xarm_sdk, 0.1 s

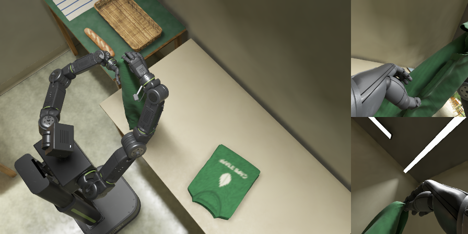R 500 -1 801, 3 96 -27, 1 27 96, 0, tips 11 37 105, 19 43 106, 3 43 107, -11 38 103, -23 40 92. L 509 127 412, -48 -87 -8, -88 48 0, 42, tips 13 -12 105, 18 -67 105, 3 -67 105, -10 -67 102, -23 -69 92. Base. Camera 181 -775 2030, 23 33 -92, 77 -64 -4
right.set_servo_cartesian([499.6, -0.5, 800.9, 105.4, 0.0, 178.2])
right.set_gripper_position(0)
right.move_thumb(10.7, 36.7, 105.1)
right.move_index(18.6, 42.6, 105.7)
right.move_middle(2.5, 43.1, 107.0)
right.move_ring(-10.5, 37.8, 102.6)
right.move_little(-22.9, 39.8, 91.8)
left.set_servo_cartesian([509.2, 126.6, 412.0, -178.2, -85.2, -120.6])
left.set_gripper_position(440)
left.move_thumb(13.0, -12.3, 104.5)
left.move_index(17.5, -66.5, 105.2)
left.move_middle(3.3, -66.7, 105.3)
left.move_ring(-10.3, -67.0, 102.2)
left.move_little(-22.6, -68.9, 91.8)
base.move(0.0, 0.0, 0.0)

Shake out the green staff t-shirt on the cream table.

right.set_servo_cartesian([499.4, -0.6, 801.2, 105.4, 0.0, 178.2])
right.move_thumb(20.8, 83.2, 72.3)
right.move_index(14.0, 15.1, 89.9)
right.move_middle(4.7, 26.6, 96.6)
right.move_ring(-10.5, 38.6, 102.6)
right.move_little(-22.7, 40.6, 91.8)
left.set_servo_cartesian([504.1, 113.5, 413.3, -178.5, -85.3, -121.2])
left.set_gripper_position(450)
left.move_thumb(13.1, -11.5, 104.5)
left.move_index(17.5, -67.0, 105.2)
left.move_middle(3.5, -67.3, 105.3)
left.move_ring(-10.3, -66.8, 102.2)
base.move(-0.1, 0.0, 0.0)
